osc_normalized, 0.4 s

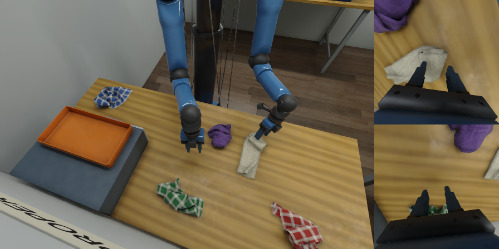R 553 -203 128, 14 3 -99, 24 97 6, 40. L 504 154 54, 8 -22 -97, -34 91 -24, 50. Base. Camera 900 -262 885, -54 5 -84, 16 99 -4

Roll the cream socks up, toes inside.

[0.000, 0.000, 0.000, 0.000, 0.000, 0.000, 0.15, -0.004, 0.011, -0.127, -0.036, -0.005, 0.002, -0.06, 0.000, 0.000, 0.000]
